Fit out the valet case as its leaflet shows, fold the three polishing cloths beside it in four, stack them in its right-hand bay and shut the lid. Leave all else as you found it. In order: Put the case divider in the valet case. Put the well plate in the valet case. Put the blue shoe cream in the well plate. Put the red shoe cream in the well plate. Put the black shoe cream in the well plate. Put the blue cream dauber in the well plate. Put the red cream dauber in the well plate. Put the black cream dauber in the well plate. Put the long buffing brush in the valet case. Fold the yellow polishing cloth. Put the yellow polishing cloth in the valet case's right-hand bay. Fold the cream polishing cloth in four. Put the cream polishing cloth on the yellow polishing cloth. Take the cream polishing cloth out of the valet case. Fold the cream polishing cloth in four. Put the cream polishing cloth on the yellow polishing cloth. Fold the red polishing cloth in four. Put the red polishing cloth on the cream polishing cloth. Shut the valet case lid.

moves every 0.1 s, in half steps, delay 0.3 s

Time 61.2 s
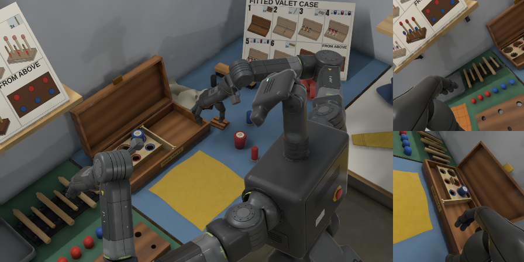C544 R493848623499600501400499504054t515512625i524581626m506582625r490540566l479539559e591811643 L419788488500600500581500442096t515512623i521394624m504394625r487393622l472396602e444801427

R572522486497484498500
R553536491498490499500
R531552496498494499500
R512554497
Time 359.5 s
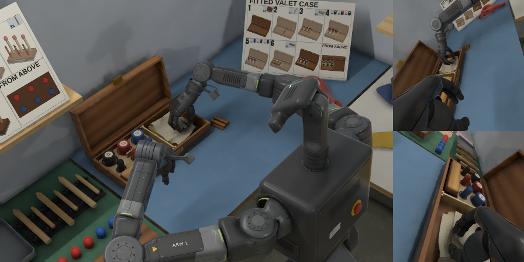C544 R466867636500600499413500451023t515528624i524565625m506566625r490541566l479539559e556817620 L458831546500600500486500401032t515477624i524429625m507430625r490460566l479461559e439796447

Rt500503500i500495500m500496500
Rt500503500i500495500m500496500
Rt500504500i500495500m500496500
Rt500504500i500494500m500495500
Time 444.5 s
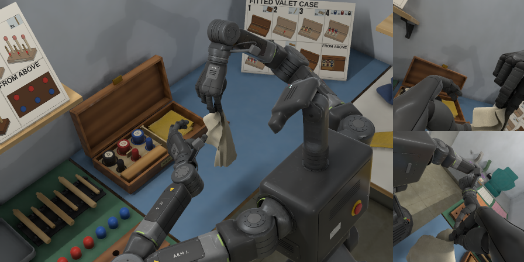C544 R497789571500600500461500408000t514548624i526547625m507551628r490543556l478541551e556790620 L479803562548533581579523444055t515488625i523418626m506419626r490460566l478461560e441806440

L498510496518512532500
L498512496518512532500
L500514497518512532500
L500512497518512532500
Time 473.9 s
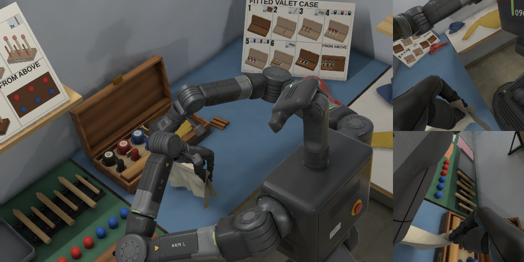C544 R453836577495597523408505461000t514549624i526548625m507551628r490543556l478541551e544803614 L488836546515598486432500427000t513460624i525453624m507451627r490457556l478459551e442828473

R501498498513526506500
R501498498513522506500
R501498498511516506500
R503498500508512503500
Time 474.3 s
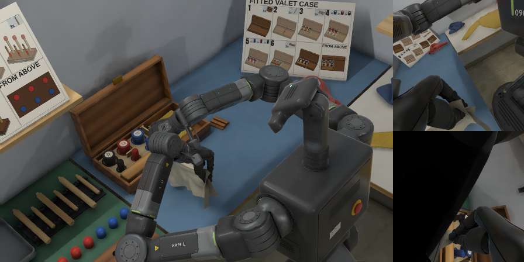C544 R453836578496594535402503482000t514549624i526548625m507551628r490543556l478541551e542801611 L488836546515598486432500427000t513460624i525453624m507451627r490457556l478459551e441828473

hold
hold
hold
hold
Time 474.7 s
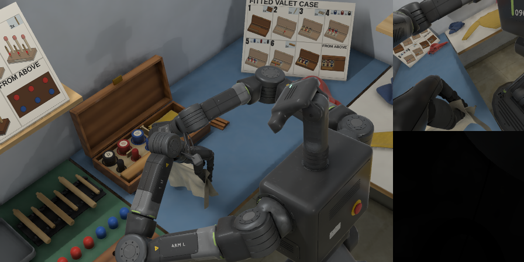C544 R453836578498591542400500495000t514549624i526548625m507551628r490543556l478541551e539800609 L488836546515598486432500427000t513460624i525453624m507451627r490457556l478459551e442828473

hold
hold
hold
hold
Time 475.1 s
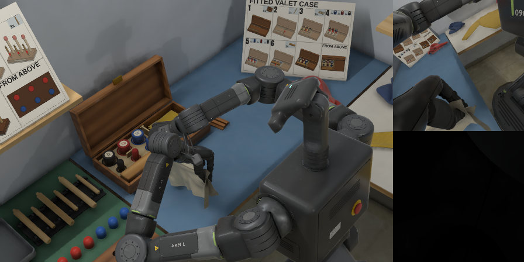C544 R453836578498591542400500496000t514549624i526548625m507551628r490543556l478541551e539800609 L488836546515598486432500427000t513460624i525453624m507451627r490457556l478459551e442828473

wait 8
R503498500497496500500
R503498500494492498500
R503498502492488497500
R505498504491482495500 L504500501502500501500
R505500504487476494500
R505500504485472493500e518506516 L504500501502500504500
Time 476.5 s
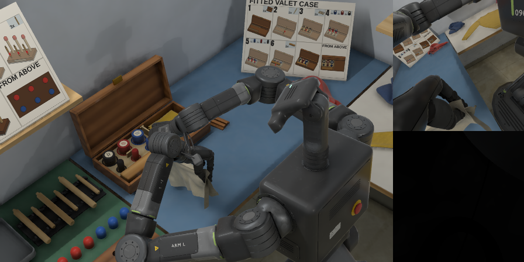C544 R453836577498591540400501493000t514549624i526548625m507551628r490543556l478541551e539800609 L488836546515598486432500427000t513460624i525453624m507451627r490457556l478459551e442828473

R505498504485470493500
R506498502484470495500 L504498501
R505498504482470494500 L504498501502500501500
R505500504483470492500 L504500501503500502500
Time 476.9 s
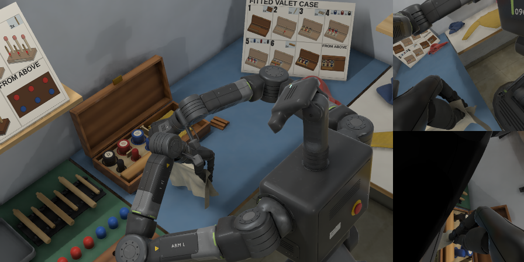C544 R453837578496595532403504477000t514549624i526548625m507551628r490543556l478541551e543802612 L488836546514598487432500427000t513460624i525453624m507451627r490457556l478459551e441828473

R505500504483470492500 L504500501
R505500504483470492500 L504500501503500502500
R505500504482470494500 L504500501
R503500502484470495500 L504500501500500503500
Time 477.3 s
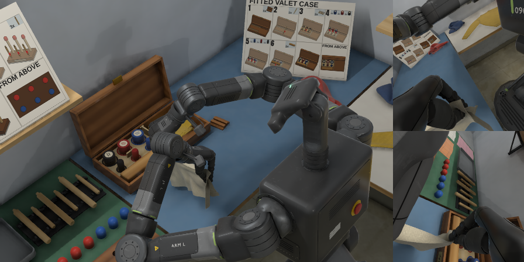C544 R453837578495598520410505456000t514549624i526548625m507551628r490543556l478541551e545804614 L488837546512599489432500427000t513460624i525453624m507451627r490457556l478459551e441828473

R503500502487474494500 L504500501500500503500
R503498500488478496500
R503498500491484495500 L503498500502500501500
R503500502495488496500 L503500500
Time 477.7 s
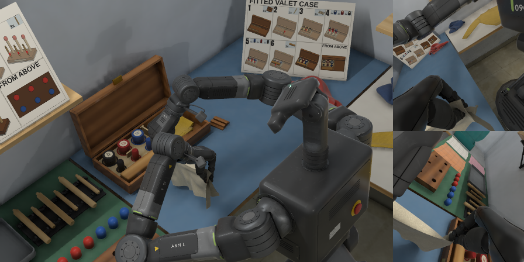C544 R454838578497600507422502437000t514549624i526547625m507551628r490543556l478541551e544808613 L488837546511599490432500427000t513460624i525453624m507451627r490457556l478459551e441828473

R506504505 L508504503
R509510507498498499500 L511512509
R516520512 L514518514
R519526518 L518526519
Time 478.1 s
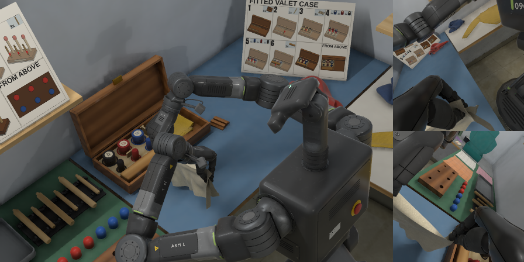C544 R454838578500600500431500427000t514549624i526547625m507551628r490543556l478541551e542809611 L489837547510599491432500427000t513460624i525453624m507451627r490457556l478459551e441828473

R524530521e526514515 L521530522
R525532523 L524534524
R527532524 L526534525
R527532524 L527532524
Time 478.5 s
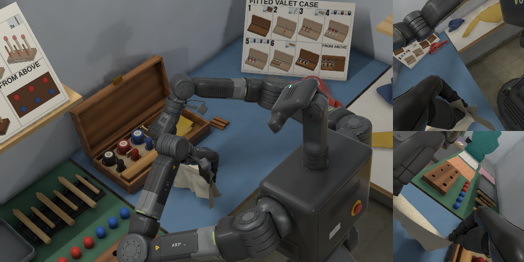C544 R456842581501600500432500427000t514549624i526547625m507551628r490543556l478541551e544812613 L491841549510599490432500427000t513460624i525453624m507451627r490457556l478459551e442830475

R526532525 L527532527
R526530525 L527532527
R527530527 L527532527
R527530527 L527530527
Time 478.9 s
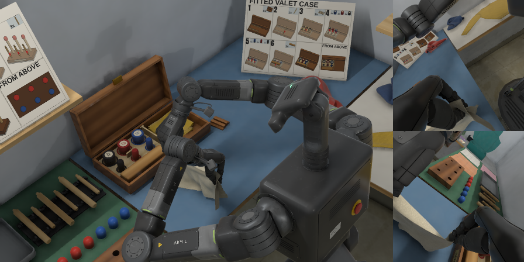C544 R461849586501600500432500427000t514549624i526547625m507551628r490543556l478541551e550816616 L496849554510599490432500427000t513460624i525453624m507451627r490457556l478459551e445834479

R529530525 L527530527
R527530527 L527530527
R527530527 L527530527
R526528525 L527530527
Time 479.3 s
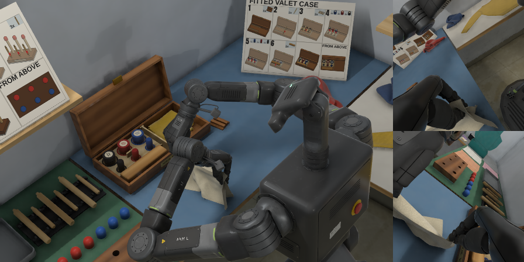C544 R466856591500600500432500427000t514549624i526547625m507551628r490543556l478541551e556820619 L501856560510599490432500427000t513460624i525453624m507451627r490457556l478459551e448838485

R527528527 L529530525503500502500
R527528527 L527528524
R526526525e527508508 L524524521506500505500
R522522520e522504507 L522520520508500509500
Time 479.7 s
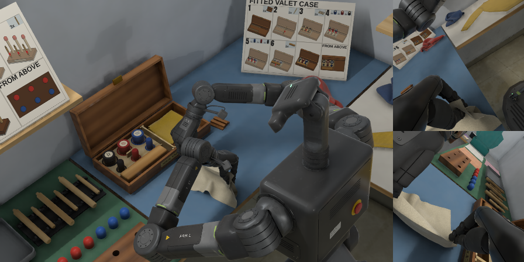C544 R472863597500600500432500427000t514549624i526547625m507551628r490543556l478541551e562824621 L507863566510599490432500427000t513460624i525453624m507451627r490457556l478459551e452842490

R518516516 L517514514508500509500
R513512510 L514508508508500506500
R508504506
L503500500
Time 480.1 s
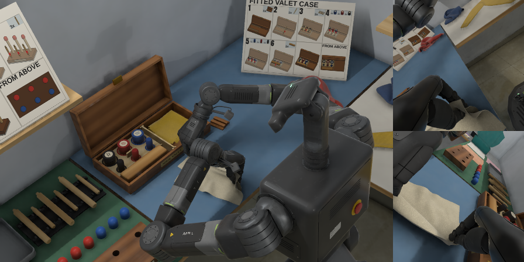C544 R477868603500600500432500427000t514549624i526547625m507551628r490543556l478541551e568826622 L511868572506600494432500427000t513460624i525453624m507451627r490457556l478459551e455845494

hold
R500498497
hold
hold
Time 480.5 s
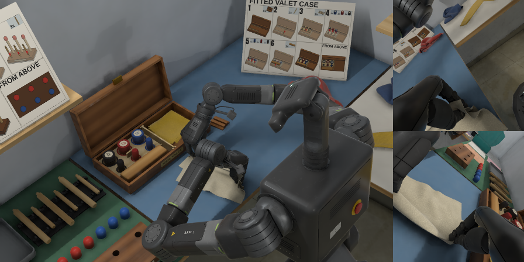C544 R479870605500600500432500427000t514549624i526547625m507551628r490543556l478541551e569826623 L513870573504600497432500427000t513460624i525453624m507451627r490457556l478459551e456845495

hold
R498498496 L497498498
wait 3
Rt504526487 Lt505473488i495511495
Rt503514493i496494497m499493494r500499502l500500501 Lt504483493i497503498m499506494r500501502l500501501
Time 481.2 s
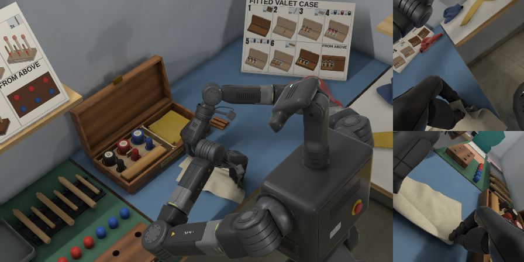C544 R478870604501600500432500427000t514549624i526547625m507551628r490543556l478541551e569826622 L513870573504600497432500427000t513460624i525453624m507451627r490457556l478459551e456845495

Rt502489500i499511501m500509498r500499504l500499503 Lt502504499i500488501m500487500r500501504l501502505
Rt502476501i499525501m501521497r500496507l500499505 Lt502519501i499474501m500474501r500502508l501503506
Rt502468502i499525500m500518498r500498507l500499504 Lt502523501i500475499m499479499r500501505l501501506
Rt502473501i498518499m499514500r500499505 Li499483499m499487498l500500504
Rt500488500m499505500r500501503l500500502 Lt500507500m500497498r500500502
Rt500497500i500502500r500500502 Lt500501500l500500502
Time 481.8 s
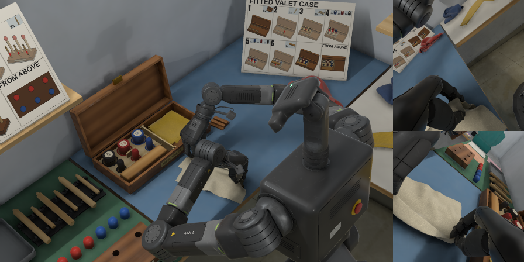C544 R478870604501600500432500427001t514543623i525558626m507561626r490541560l478540554e569826622 L513870573504600497432500427009t515464623i524443626m507438627r490459560l479461555e456845495

Lr500500502
Rt500501500i500499501l501500501 Lr500500502
Rl501499502
Ri500499500
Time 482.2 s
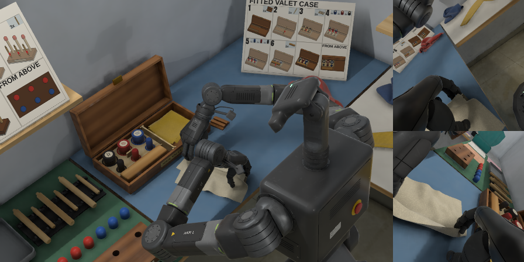C544 R478870604501600500432500427041t515518624i524575625m506574625r490540566l478540558e569826622 L513870573504600497432500427040t515481624i523426625m506426625r490460565l478461560e456845495

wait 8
R502492501 L503490500
R503484502 L504482501
R505474504 L506470502
R508468503 L506464502e510500520
R506460499 L501454498500500503500e515508520
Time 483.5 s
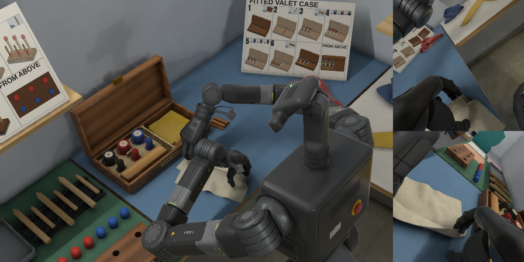C544 R479870605501600500432500427040t516519624i524574625m506574625r490540566l479539559e569826622 L513869573504600497432500427040t515481624i523426625m506426625r490460566l478461560e456845495

R501454493 L496450492e513508516
R495452483 L488448483503502502500e501496506
R490456477 L483452476505504504500e488486496
R489460476 L480458477
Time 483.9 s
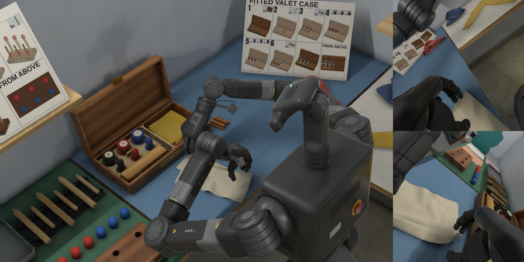C544 R479863605500600500432500427040t516519624i524574625m506574625r490540566l479539559e570824624 L513861574503600497432500427040t515481624i523426625m506426625r490460566l478461560e457845498

R490466480 L482464478502504504500
R494476485 L488474483
R496482489 L491480488502502501500
L497488495
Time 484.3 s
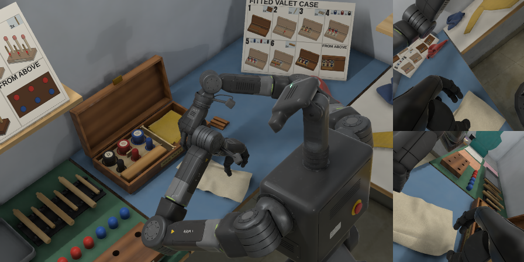C544 R478854601500600500432500427040t516519624i524574625m506574625r490540566l479539559e567820624 L510852570501600500430500428040t515481624i523426625m506426625r490460566l478461560e456843498

L500494497
hold
L501498498
hold
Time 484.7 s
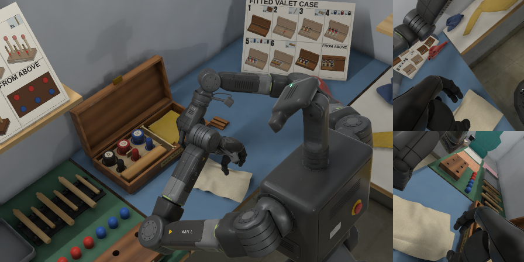C544 R477852600501600500432500427040t516519624i524574625m506574625r490540566l479539559e566818624 L508849568500600500429500429040t515481624i523426625m506426625r490460566l478461560e454841497

R497498490500496500500t499505500i500495500m500495500
R490500477500492500500
R480504461500484503500t500505500i500495500m500495500
R472508445500478503500t500504500i500495500m500495500
R465510434500474500500t500504500
R465510432500474500500t500501500i500499500m500499500e441498469
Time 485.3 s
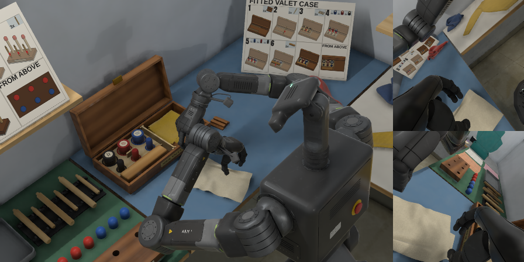C544 R476852598501600499434500425033t515522624i524570625m506570625r490540566l479539559e564819623 L508849568500600500429500429040t515481624i523426625m506426625r490460566l478461560e454841497

R469508440502476501500t500506499i499497499m500497499r500500499l500500499
R477504454502482501500t500502500i500499500m500499500r500501500l500499500
R486502469500488500500t500503500i500498500m500498500l501500500
Rt500499500i500501500m500501500r500500501l500500501
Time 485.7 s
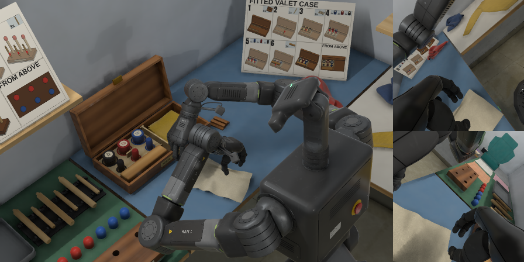C544 R469854586500600499448500414025t515526624i524566625m506566625r490540566l479539559e554819617 L508849568500600500429500429040t515481624i523426625m506426625r490460566l478461560e454841497

R500498497t500499500i500501500m500501500
hold
Rr500500499
hold
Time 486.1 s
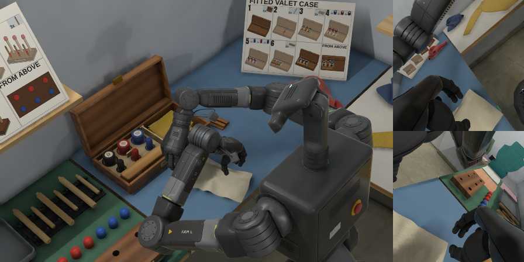C544 R465855579500600500456500410020t515529624i524564625m506564625r490541566l479539559e548819614 L508849568500600500429500429040t515481624i523426625m506426625r490460566l478461560e454841497

L502498497
L508498496501504498500
L515496494501508496500e497496500
L519496492501514493500e494492498
L524494489502518491500e491490495
L532492485503522487500e492490494
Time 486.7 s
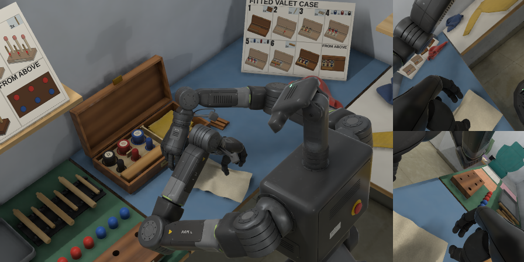C544 R465855579500600500456500410022t515528624i524565625m506565625r490540566l478539560e548819614 L508849567500600501429501430040t515481624i523426625m506426625r490460566l478461560e454841497

L538490481504524482500e491488493
L540488478503526480500e489486491
L543482475503528474500e487484490
L545476475503526470500e486484489
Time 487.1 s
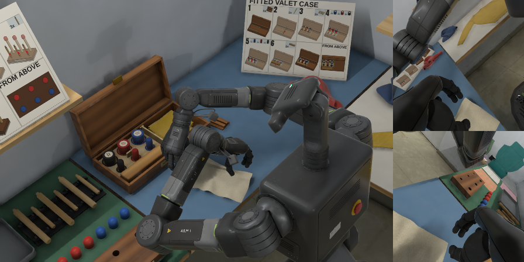C544 R465855579500600500456500410022t515528624i524565625m506565625r490540566l478539560e548819614 L514848565507600501421507439040t515481624i523426625m506426625r490460566l478461560e452839496

L545472475505524468500e484482488
L545466475506522464500e486480486
L541460477504518460500e485478483
L536454483503512457500e485478483
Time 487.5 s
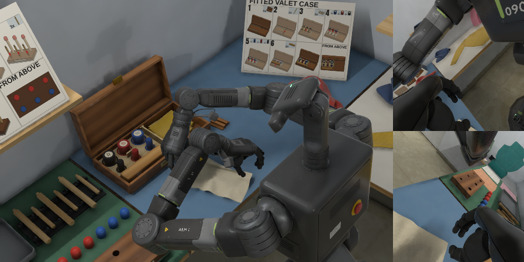C544 R465855579500600500456500410022t515528624i524565625m506565625r490540566l478539560e548819614 L523844561525597501413523456040t515481624i523426625m506426625r490460566l478461560e450836494

L530450491505506455500e484478482
L522444502503498454500e484476482
L513442513503488454500e485476480
L503442525502480456500e486476479
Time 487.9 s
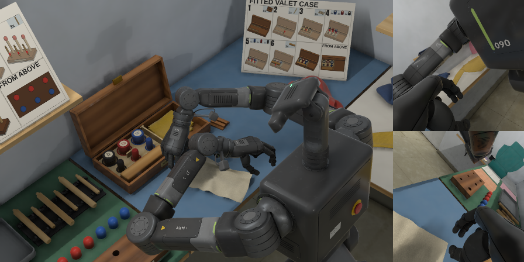C544 R465855579500600500456500410022t515528624i524565625m506565625r490540566l478539560e548819614 L532836556550587500418547468040t515481624i523426625m506426625r490460566l478461560e446831491

L492444537501472457500e486476479
L482448549501466463500e489476481
L474454559500458467500e490476484
L467460565500452474500e491476485
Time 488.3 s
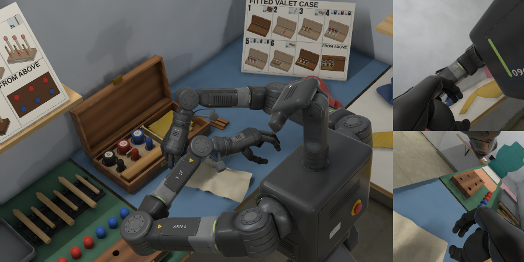C544 R465855579500600500456500410022t515528624i524565625m506565625r490540566l478539560e548819614 L536823559575566506440572465040t515481624i523426625m506426625r490460566l478461560e443825487

L458472566497448485500e491478488
L455482564494446495500e491478488
L456498557489448504500e494478495
L459514546483452512500e495480496
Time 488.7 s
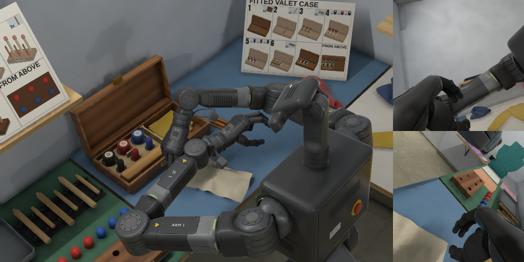C544 R465855579500600500456500410022t515528624i524565625m506565625r490540566l478539560e548819614 L530813572583547530470583452040t515481624i523426625m506426625r490460566l478461560e441820484

L465528531480458520500e497480500
L469546517471462531500e497478500
L474554497467472535500e497480500
L479556481466482537500e497480500
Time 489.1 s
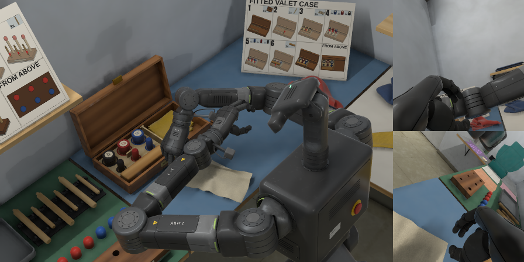C544 R465855579500600500456500410022t515528624i524565625m506565625r490540566l478539560e548819614 L520812585568550554490579440040t515481624i523426625m506426625r490460566l478461560e439815483

L485560468463492537500e498480503
L488558457463498537500e498480503
L492556448462504536500e498480503
L495548442464508533500e499482502
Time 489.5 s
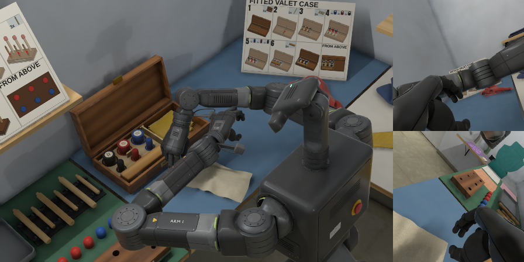C544 R465855579500600500456500410022t515528624i524565625m506565625r490540566l478539560e548819614 L513825585541575551488560421040t515481624i523426625m506426625r490460566l478461560e439811483

L497542439467512530500e499484502
L497536442471514528500e499486502
L496530446473514525500e499488502
L497522452477514520500e500490503
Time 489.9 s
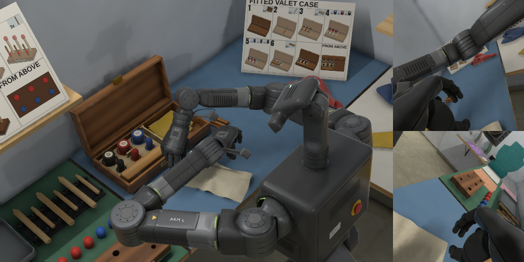C544 R465855579500600500456500410022t515528624i524565625m506565625r490540566l478539560e548819614 L510837574521594528474533409040t515481624i523426625m506426625r490460566l478461560e438808483

L498516460480512515500e499492502
L499510469484510510500e499494502
L499506479489508507500
L501502488
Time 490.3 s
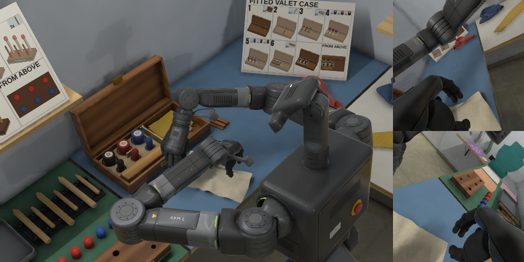C544 R465855579500600500456500410022t515528624i524565625m506565625r490540566l478539560e548819614 L509845562506600508462510408040t515481624i523426625m506426625r490460566l478461560e438805483

L501498496499500502500
hold
hold
hold
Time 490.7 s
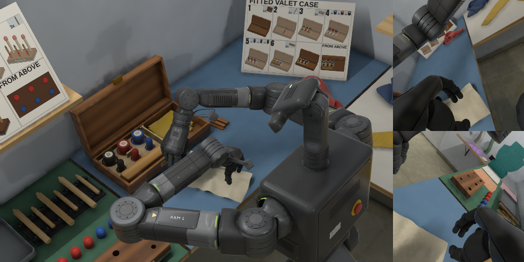C544 R465855579500600500456500410022t515528624i524565625m506565625r490540566l478539560e548819614 L508846557500600500456500410040t515481624i523426625m506426625r490460566l478461560e438804483

hold
hold
L504498501
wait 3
R501502498
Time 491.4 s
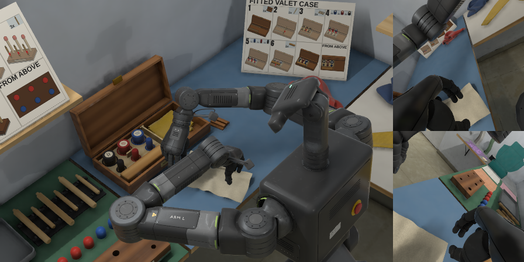C544 R465855579500600500456500410022t515528624i524565625m506565625r490540566l478539560e548819614 L508846557500600500456500410040t515481624i523426625m506426625r490460566l478461560e438804483

R501510498500498500500
R503518500
R503522500500498500500
R503526500502498501500
R502528497
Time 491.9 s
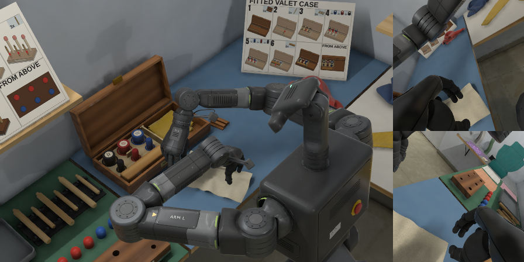C544 R465856579500600500457500410022t515528624i524565625m506565625r490540566l478539560e548820613 L508846557500600500457500410040t515481624i523426625m506426625r490460566l478461560e438804484

R502530497499496502500
R501530498
R503530500500498500500
R503530500
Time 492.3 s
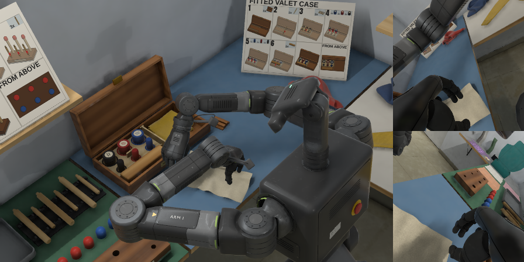C544 R465862579500600500458500409022t515528624i524565625m506565625r490540566l478539560e548823613 L508846557500600500457500410040t515481624i523426625m506426625r490460566l478461560e438804484

R503528500
R503526500
R501518498
R501512498
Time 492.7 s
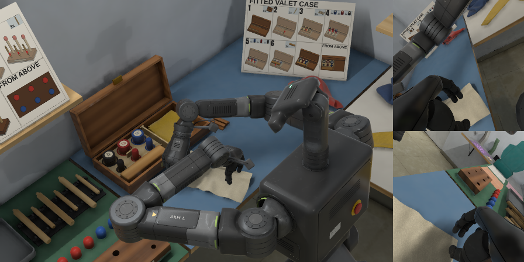C544 R465869579500600500459500409022t515528624i524565625m506565625r490540566l478539560e548826612 L508846557500600500457500410040t515481624i523426625m506426625r490460566l478461560e438804484

R503506500
hold
hold
Rt500502500i500498500m500498500
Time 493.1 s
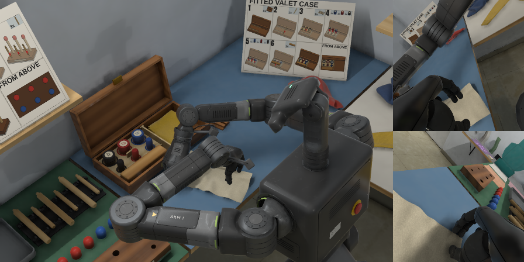C544 R465873579499600500459500409022t515528624i524565625m506565625r490540566l478539560e548829611 L508846557500600500457500410040t515481624i523426625m506426625r490460566l478461560e438804484

Rt500504500i500496500m500496500
Ri500496500m500496500
Rt500504500i500496500m500496500
Rt500504500i500496500m500496500
Ri500495500m500496500
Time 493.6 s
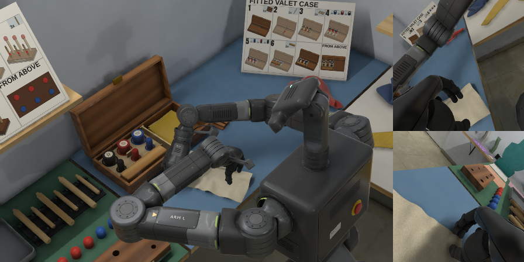C544 R465873579499600500459500409017t515530624i524563625m506563625r490540566l478539560e549829611 L508846557500600500457500410040t515481624i523426625m506426625r490460566l478461560e438804484

Rt500504500i500495500m500496500
Rt500504500i500495500m500496500
Rt500504500i500495500m500495500
Rt500504500i500495500m500495500
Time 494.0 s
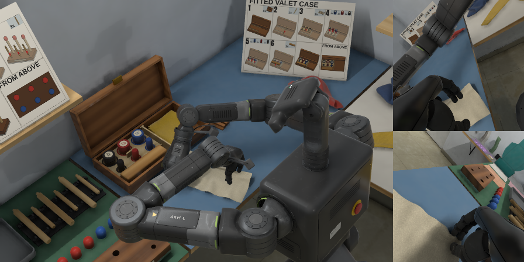C544 R465873579499600500459500409009t515534624i524557625m506558625r490540566l478539560e549829611 L508846557500600500457500410040t515481624i523426625m506426625r490460566l478461560e438804484

Rt500505500i500494499m500495500
Rt501505500i500494499m500495500
Rm500495500
Rt501509497i498496499m500496498l501500499
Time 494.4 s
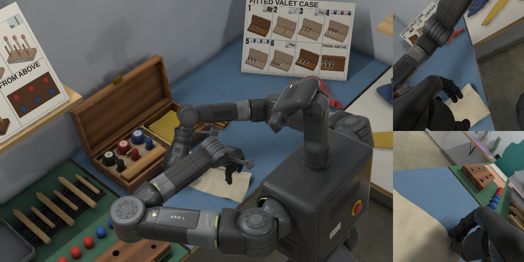C544 R465873579499600500459500409000t514537625i524552626m506552625r490540566l478539560e549829611 L508846557500600500457500410040t515481624i523426625m506426625r490460566l478461560e438804484

Rt502521492i496491496m499491495r500500498l501500498
Rt503532487i495485494m498486492r500500497l501500497
Rt504533485i495484493m498486492r500500497
Rr500500497l501500497
Rr500500497
